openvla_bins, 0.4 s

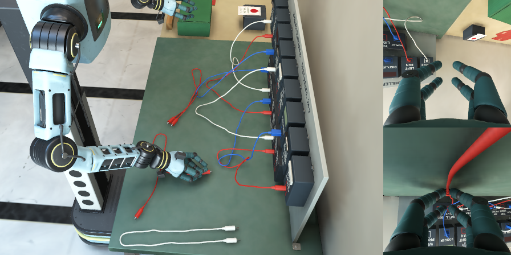R 32 145 1297, 85 27 45, -10 -76 64, 5, tips 18 -9 132, 19 12 132, -19 9 131, -19 -9 131. L -1 -493 1575, 89 5 44, -27 -74 62, 18, tips 18 18 131, 19 -17 131, -19 -17 131, -19 17 131. Base. Camera 1112, 0 -65 -76

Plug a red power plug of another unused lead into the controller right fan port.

128 128 128 128 128 128 0 128 131 126 128 123 125 128 123 125 128 133 125 128 128 128 128 128 128 44 128 128 128 128 128 128 128 128 128 128 128 128 128 128 128
